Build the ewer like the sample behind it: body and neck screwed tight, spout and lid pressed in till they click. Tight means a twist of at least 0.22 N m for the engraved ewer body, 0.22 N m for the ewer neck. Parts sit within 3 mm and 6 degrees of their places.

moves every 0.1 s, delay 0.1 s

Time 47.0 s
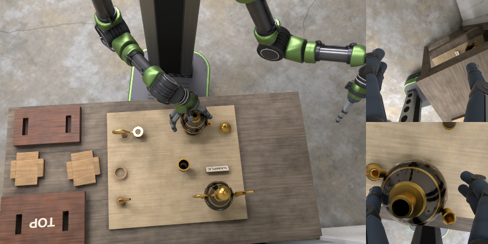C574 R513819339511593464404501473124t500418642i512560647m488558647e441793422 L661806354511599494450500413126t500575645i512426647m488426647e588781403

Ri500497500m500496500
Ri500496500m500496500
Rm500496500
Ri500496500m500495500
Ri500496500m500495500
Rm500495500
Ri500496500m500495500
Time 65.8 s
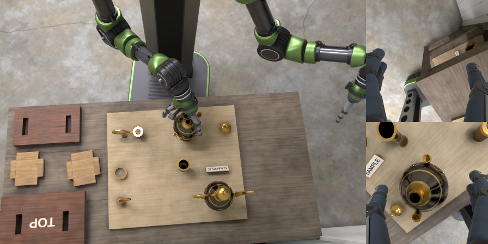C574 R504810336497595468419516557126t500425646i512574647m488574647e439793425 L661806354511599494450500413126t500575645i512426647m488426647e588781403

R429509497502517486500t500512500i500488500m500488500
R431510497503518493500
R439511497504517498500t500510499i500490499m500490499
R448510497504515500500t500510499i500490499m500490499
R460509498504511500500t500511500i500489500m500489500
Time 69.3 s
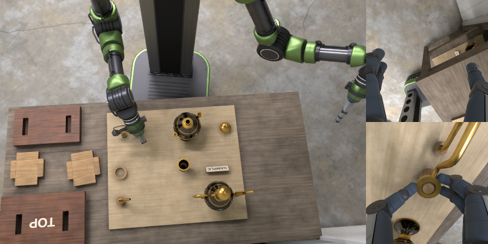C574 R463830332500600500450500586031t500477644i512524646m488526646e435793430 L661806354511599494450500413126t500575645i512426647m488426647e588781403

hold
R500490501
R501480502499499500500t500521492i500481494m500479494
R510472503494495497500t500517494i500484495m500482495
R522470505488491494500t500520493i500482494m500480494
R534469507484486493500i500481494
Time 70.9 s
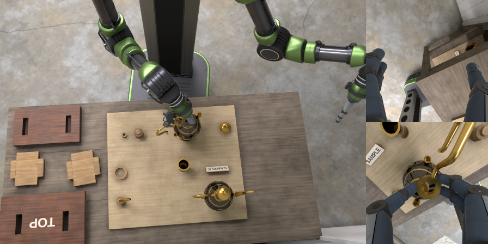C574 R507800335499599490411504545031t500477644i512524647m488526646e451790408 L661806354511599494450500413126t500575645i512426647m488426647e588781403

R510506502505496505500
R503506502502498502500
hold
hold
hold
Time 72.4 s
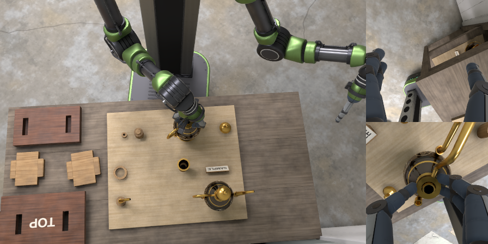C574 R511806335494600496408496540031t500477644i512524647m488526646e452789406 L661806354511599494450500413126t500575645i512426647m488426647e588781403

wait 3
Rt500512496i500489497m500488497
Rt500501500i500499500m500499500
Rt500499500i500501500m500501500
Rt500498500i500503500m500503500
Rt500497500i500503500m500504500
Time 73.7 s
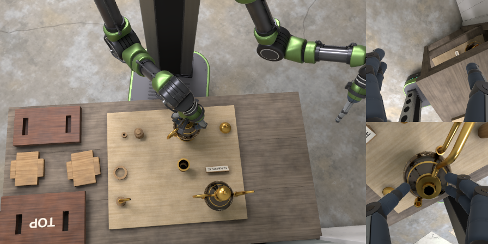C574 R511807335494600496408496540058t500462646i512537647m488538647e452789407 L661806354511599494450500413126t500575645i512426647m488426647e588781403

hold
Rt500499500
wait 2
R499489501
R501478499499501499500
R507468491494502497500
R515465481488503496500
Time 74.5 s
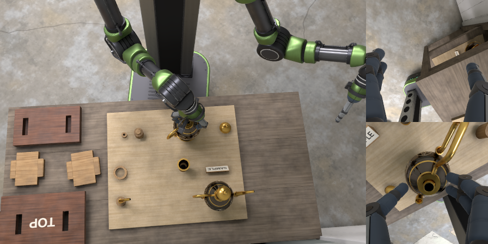C574 R512801334495600494409498541061t500461646i512538647m488538647e454788405 L661806354511599494450500413126t500575645i512426647m488426647e588781403

R525472469485505494500
R529483458484507494500
R518500451486508497500
R502514448488508502500
R483527451490508508500
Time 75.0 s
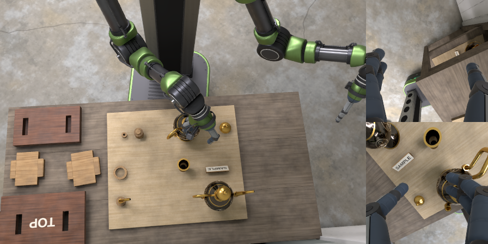C574 R520796315498596473413511549061t500460646i512539647m488538647e459785399 L661806354511599494450500413126t500575645i512426647m488426647e588781403

R472535459491508512500
R470538469492507513500
R475537479493506513500
R484531487494504510500
R492523493495503507500
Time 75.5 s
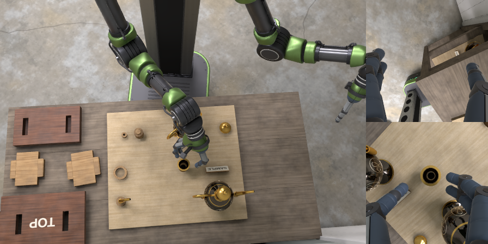C574 R510810302479591465417502556061t500460646i512539647m488538647e458785398 L661806354511599494450500413126t500575645i512426647m488426647e588782403

R496514497
hold
hold
hold
hold
R498506500500500501500
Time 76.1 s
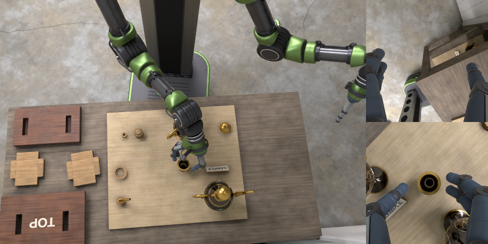C574 R509815300474589463418500557061t500460646i512539647m488538647e458785399 L661806354511599494450500413126t500575645i512426647m488426647e588781403

R496515499
R496525499
R496531500t500504500i500496500m500496500
R498530501t500505500i500495500m500495500
R499526501t500505500i500495500m500495500
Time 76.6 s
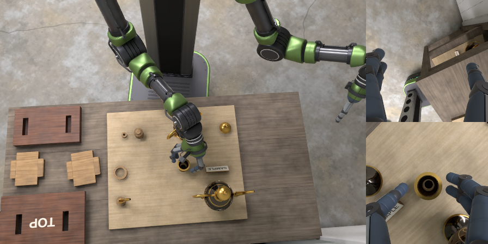C574 R508822300473589463418499558060t500461646i512538647m488538647e457786399 L661806354511599494450500413126t500575645i512426647m488426647e588781403

R500519501t500505500i500494500m500495500
R500513501500499500500t500505500i500495500m500495500
R499507501t500505500i500494500m500495500
Rt500505500i500494500m500495500
Rt500505500i500494500m500495500
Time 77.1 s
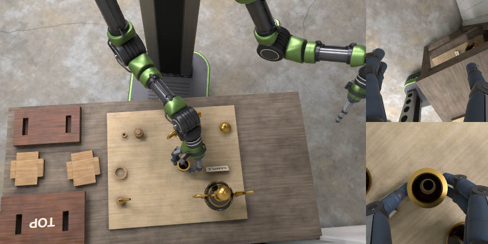C574 R508831300473589463418499557045t500469646i512530647m488531647e457786400 L661806354511599494450500413126t500575645i512426647m488426647e588781403

Rt500505500i500494500m500495500
Rt500506500i500494500m500495500
Rt500505500i500494500m500495500
Rt500506500i500494500m500495500
Rt500506500i500494500m500495500
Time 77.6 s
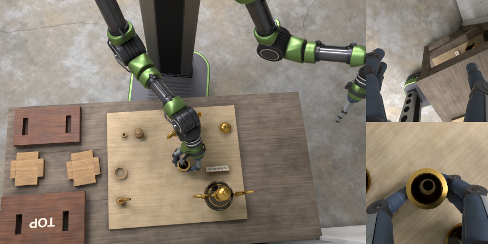C574 R508831300474589463418499557029t500476646i512522647m488524647e457786400 L661806354511599494450500413126t500575645i512426647m488426647e588781403

Rt500506500i500494500m500495500
Rt500500499i500499499m500495500
Rt500505498i500494498m500496499
Rt500514494i500488495m500491496
Rt500522491i500483494m500486494
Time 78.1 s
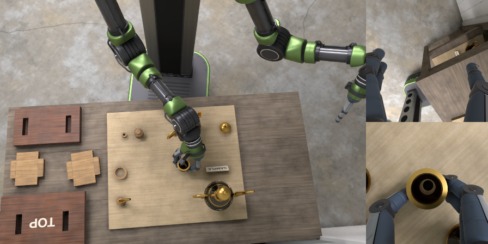C574 R508831300474589463418499557023t500479646i512518647m488519647e457786400 L661806354511599494450500413126t500575645i512426647m488426647e588781403

Rt500522490i500483493m500484494
Rt500520491m500483494
Rt500519492
hold
hold
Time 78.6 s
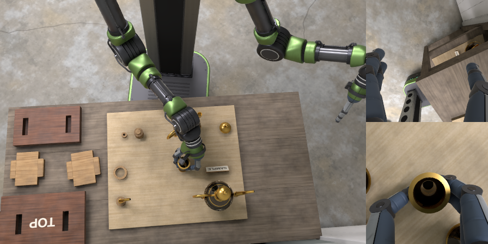C574 R508831300474589463418499557018t500483644i512516646m488520646e457786400 L661806354511599494450500413126t500575645i512426647m488426647e588781403

R500491503501498499500
R502482505502494497500
R508471511504486494500
R515464518505478491500
R522456525505470491500
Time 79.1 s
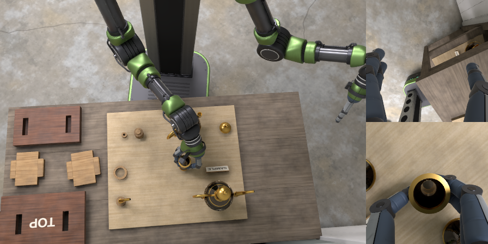C574 R509826301479591463414501551018t500483644i512516646m488520646e456787401 L661806354511599494450500413126t500575645i512426647m488426647e588781403

R526451530504466492500
R525448534503463496500
R519447537502462500500
R508448539500461503500i500485494m500482493
R497450540499461505500
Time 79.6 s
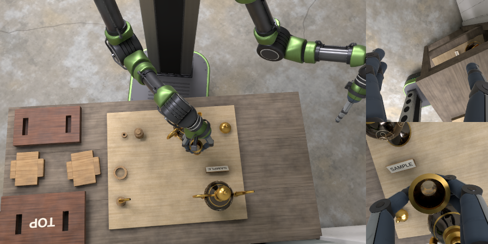C574 R520806314505594465400507504018t500483644i512516646m488520646e455787401 L661806354511599494450500413126t500575645i512426647m488426647e588781403

R484456541498460507500
R475464541497461507500
R472478537498465506500
R475492530498471504500
R483505520499479502500
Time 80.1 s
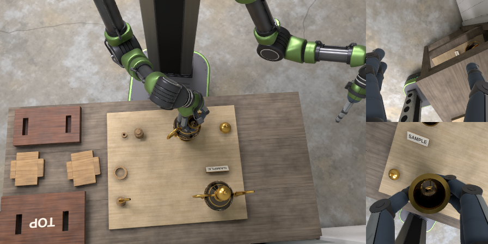C574 R515789331517593468414498448018t500483644i512516646m488520646e454787400 L661806354511599494450500413126t500575645i512426647m488426647e588781403

R491511512500487501500
R496510506
hold
R499501502
hold
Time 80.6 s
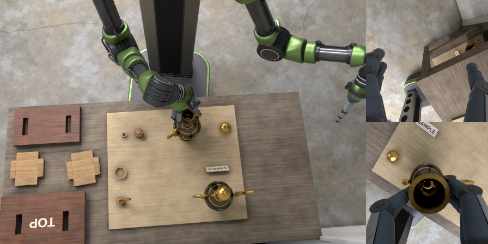C574 R511792336521593471427496432018t500483644i512516646m488520646e451788402 L661806354511599494450500413126t500575645i512426647m488426647e588781403

hold
R499500502501500501500
R498501502
R498503502502499502500
R498505502
R499505501501500501500
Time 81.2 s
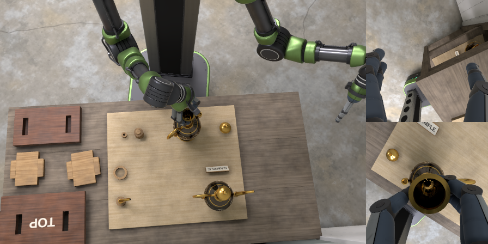C574 R511793337520594473427496432018t500483644i512516646m488520646e451788402 L661806354511599494450500413126t500575645i512426647m488426647e588781403

R499506501t500518493m500481492
R499505501
R499504502
hold
hold
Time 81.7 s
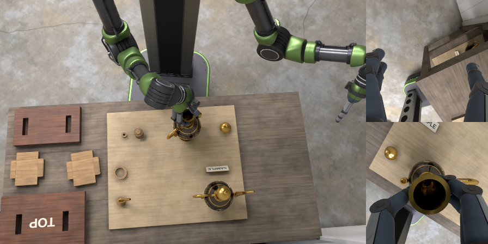C574 R511795337519594473427496432018t500483644i512516646m488520646e451788403 L661806354511599494450500413126t500575645i512426647m488426647e588781403

hold
R500502501
R500502502
R501502502
hold
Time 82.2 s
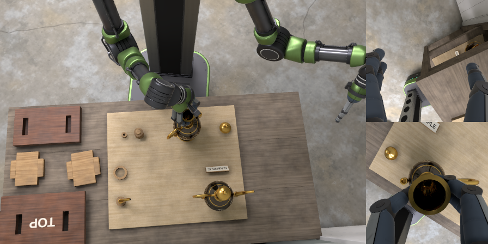C574 R511795337519594473427496432018t500483644i512515646m488520646e451788403 L661806354511599494450500413126t500575645i512426647m488426647e588781403

R500502502
hold
hold
R499502501
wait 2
R500502501
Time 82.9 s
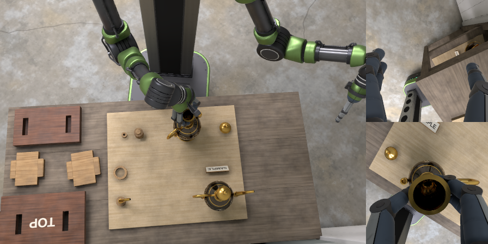C574 R511795337519594473427496432018t500483644i512515646m488520646e451788403 L661806354511599494450500413126t500575645i512426647m488426647e588781403

hold
R500502502
R500502503
hold
R499502503
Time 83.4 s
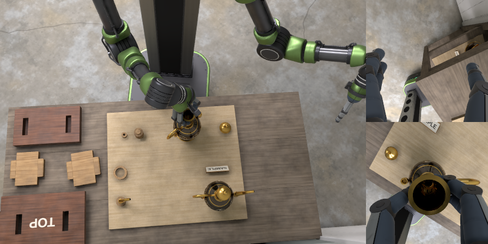C574 R511795337519594473427496432018t500483644i512515646m488520646e451788403 L661806354511599494450500413126t500575645i512426647m488426647e588781403

R498502503
R497502502
R497502501
R498502499
hold
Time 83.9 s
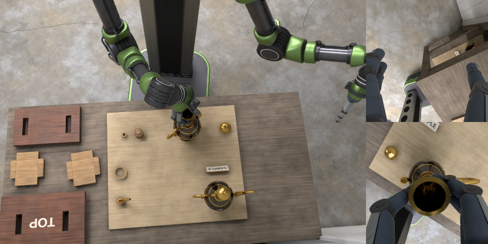C574 R511795337519594473427496432018t500483644i512515646m488520646e451788403 L661806354511599494450500413126t500575645i512426647m488426647e588781403

R500501499
R500501499
R501502500t500517494i500487496m500480492
R501502501
R501502502
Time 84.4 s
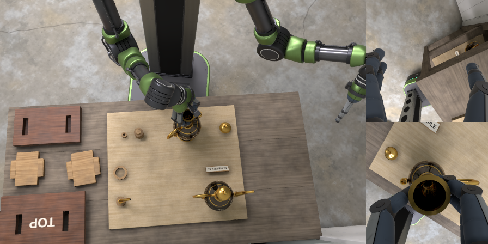C574 R511795337519595474427496432018t500482644i512515646m488519646e451788402 L661806354511599494450500413126t500575645i512426647m488426647e588781403

R501502503
R500502503
R499502503
R498502502
R498502501
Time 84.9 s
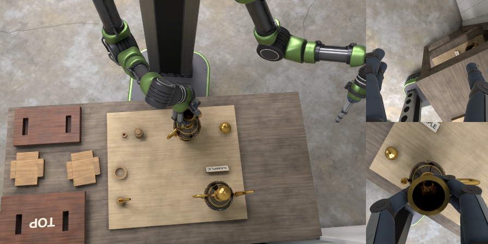C574 R511795337519594473427495432018t500482645i512515646m488519646e451788403 L661806354511599494450500413126t500575645i512426647m488426647e588781403

hold
hold
R503496496
R507490489
R515488479500502500500
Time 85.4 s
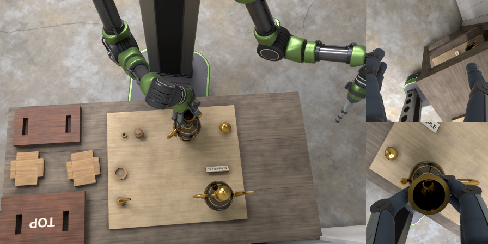C574 R512794335519595474427496432018t500482645i512515646m488519646e452787401 L661806354511599494450500413126t500575645i512426647m488426647e588781403

R517488475500503500500
R506492491500503500500
R490496512500502500500
R482500524499502500500
R483501523
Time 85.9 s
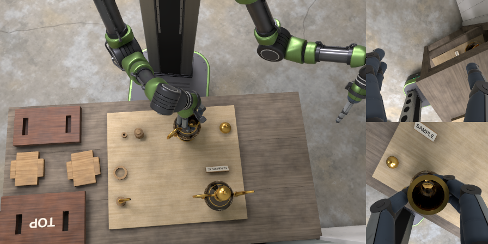C574 R514791332518595473425496435018t500482645i512515646m488519646e455785397 L661806354511599494450500413126t500575645i512426647m488426647e588781403

R489501514
hold
R499500502
hold
hold
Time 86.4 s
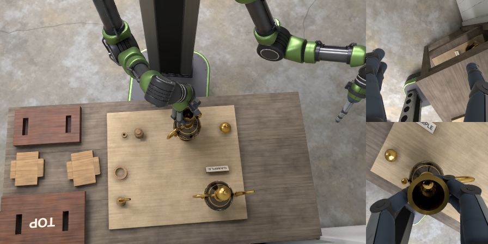C574 R511792337517595473424495435018t500482645i512515646m488519646e452788402 L661806354511599494450500413126t500575645i512426647m488426647e588781403

R498500501501500500500
R498501501502500499500
R499503500503500499500
R500505500
R500506500
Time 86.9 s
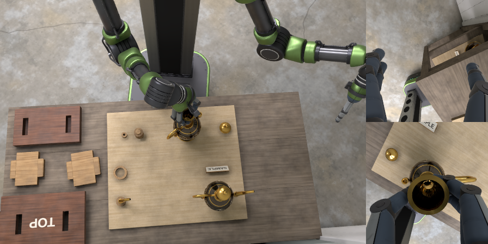C574 R511793337518595475424498435018t500482645i512515646m488519646e452788401 L661806354511599494450500413126t500575645i512426647m488426647e588781403

R499506501
R498504502
R498503502500500500500
hold
hold
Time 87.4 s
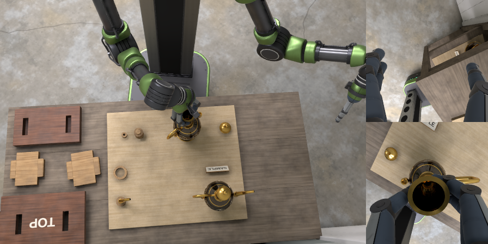C574 R511795337518595475424498435018t500482645i512514646m488519646e451788402 L661806354511599494450500413126t500575645i512426647m488426647e588781403

hold
R500502500
R501502500
R501502500
R501502500
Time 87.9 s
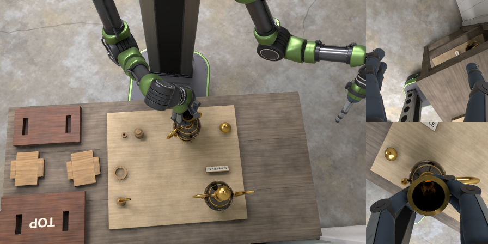C574 R511795337518595475424498435018t500482645i512514646m488519646e451788402 L661806354511599494450500413126t500575645i512426647m488426647e588781403

hold
R499501501
hold
hold
R499500501500518500500t500516494i500490496m500483493
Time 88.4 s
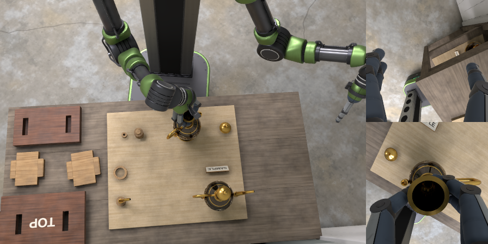C574 R511795336518595476424498435018t500482645i512514646m488519646e451788402 L661806354511599494450500413126t500575645i512426647m488426647e588781403

R499500501500537500500t500513495i500492497m500485494
R499499501500553500500t500511497i500495498m500487495
R499499501500560500500t500509497i500496498m500488496
R499500501500564500500
R499500501499566500500t500509497i500497498m500490496
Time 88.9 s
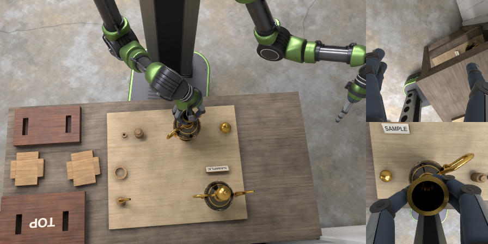C574 R511795336496596471400497503019t500481645i512514646m488519646e451790409 L661806354511599494450500413126t500575645i512426647m488426647e588781403

R499499500498565500500i500497499
R499500500498560500500t500507498i500498499m500492497
R499500501498542499500t500503499i500499500m500497499
Rt500499500i500501500m500501500
R498499501499507500500t500498500i500502500m500502500
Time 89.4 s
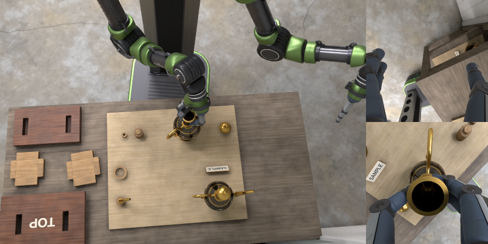C574 R511796336478595480428498569020t500480645i512514646m488519646e457789409 L661806354511599494450500413126t500575645i512426647m488426647e588781403

Rt500497500i500504500m500503500
Rt500496500i500505500m500504500
Rt500495500i500508501m500505501
Rt500497500i500507501m500503501
R500500502499496500500
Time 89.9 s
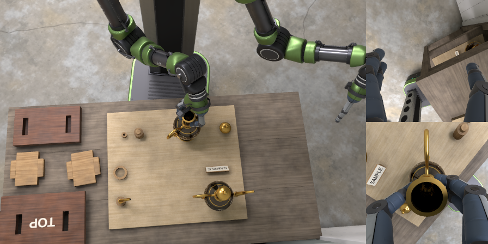C574 R510795336477595480430498571032t500474646i512522647m488525646e457789409 L661806354511599494450500413126t500575645i512426647m488426647e588781403

R501500503495477502500i500503500
R501501505491456503500
R499500505492441502500
R497499504495434500500
R497498502498432499500
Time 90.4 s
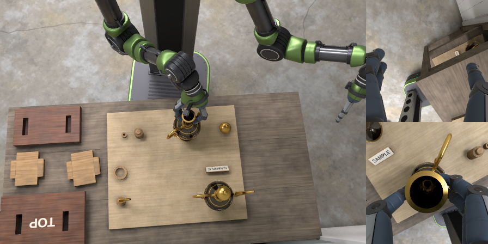C574 R511796337492592462401499517034t500474646i512525647m488525647e449791414 L661806354511599494450500413126t500575645i512426647m488426647e588781403

R497499500500432499500t500504500i500495500m500496500
R497499500500433499500t500505500m500495500
R497498500500437499500t500505500i500495500m500495500
R497498500501455499500t500505500i500495500m500495500
R498498500501480499500t500502499i500498499m500498499
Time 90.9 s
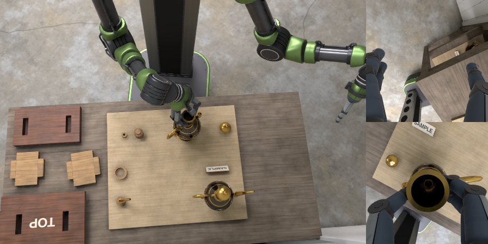C574 R511796337525592470425499434025t500479646i512520647m488521647e448790408 L661806354511599494450500413126t500575645i512426647m488426647e588781403

R500499501501514500500t500506498i500495499m500496499
R501500502500542501500t500510496i500493497m500493497
R502500503500559501500t500511496i500493498m500492498
R502499502499566500500m500491497
R502499501499568499500t500510496i500493497
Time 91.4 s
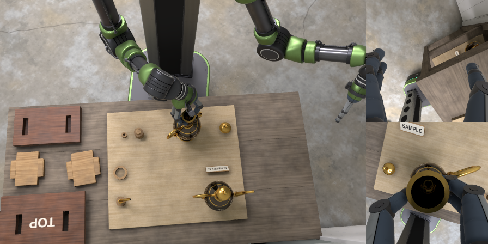C574 R511796337507593463403499477020t500481644i512518646m488519646e448791412 L661806354511599494450500413126t500575645i512426647m488426647e588781403

R502499500499569499500i500492497
R502499499499568499500t500511496m500491497
R502498499498564500500t500508497i500494498m500493498
R501498500498545500500t500503499i500498499m500498499
Rt500499500i500501500m500501500
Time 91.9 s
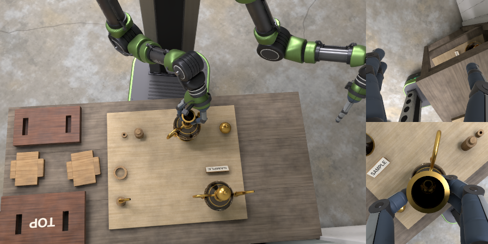C574 R511796336475592471422499562020t500481644i512518646m488519646e454790412 L661806354511599494450500413126t500575645i512426647m488426647e588781403

Rt500498500i500502500m500502500
Rt500496500i500503500m500503500
R499499501t500496500i500503500m500503500
hold
Ri500503500
R499500501500496500500t500498501i500503500m500501500
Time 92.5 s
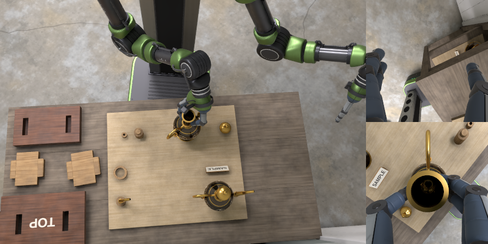C574 R511796336472592473429500571029t500476644i512522646m488524646e458789411 L661806354511599494450500413126t500575645i512426647m488426647e588781403

R498500502500478500500t500498501m500501500
R497500502500457500500i500502500
R496499503500441499500m500501500
R495499503500434499500t500499500
R496498502500432498500
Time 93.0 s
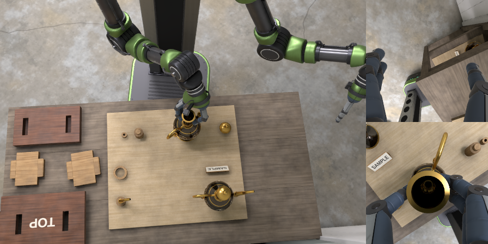C574 R511796336489592463404499526033t500474645i512525646m488525646e449791414 L661806354511599494450500413126t500575645i512426647m488426647e588781403

R497499501500432498500t500504500i500497500m500496500
R498498500500432498500i500496500
R498498500500437499500m500496500
R497498501500456499500t500504500i500496500m500496500
R498499501500480500500t500504500i500496500m500496500
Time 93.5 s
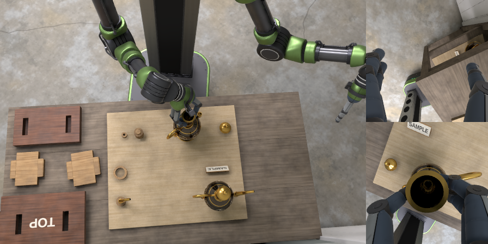C574 R511796337526592470425500434026t500478645i512522646m488521646e448789405 L661806354511599494450500413126t500575645i512426647m488426647e588781403

R499499502500514500500t500501500i500500501m500499500
R501500502501542501500t500504498i500498499m500497499
R502500502501560500500t500507497i500496498m500495498
R503499501500566500500t500509497i500494498m500493498
R502499500499568499500t500510497i500494498m500492498
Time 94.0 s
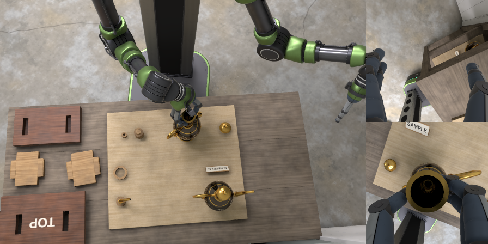C574 R511796337515593465409500459022t500480645i512519646m488520646e447791410 L661806354511599494450500413126t500575645i512426647m488426647e588781403

R502499499498568499500i500494498m500492497
R502499499498568499500t500508498i500495499m500493498
R502498498498563500500t500504499i500498500m500496499
R501498499498544499500t500501500i500499500m500499500
Rt500499500i500500499m500501500
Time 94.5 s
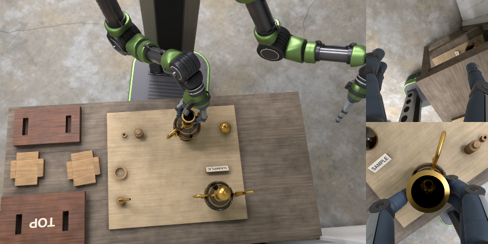C574 R512796336478592469417499556020t500481644i512518646m488519646e454790412 L661806354511599494450500413126t500575645i512426647m488426647e588781403

Rt500497500i500501499m500501499
Rt500496500i500503500m500502500
Rt500496500i500503500m500502500
hold
Rt500498500i500502500m500502500
